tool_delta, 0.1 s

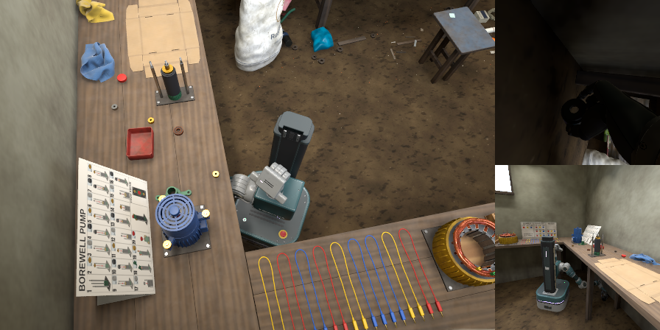R -532 1978 724, 35 67 66, -88 0 47, 34, tips 15 14 124, 16 83 126, 6 44 66, -9 41 58, -21 40 53. Base. Camera 2036, 2 90 43, 100 -3 0

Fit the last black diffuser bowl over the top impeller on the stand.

R479489490498501496485t502523495i502475496m500501498r499501499l500500499 B500500500
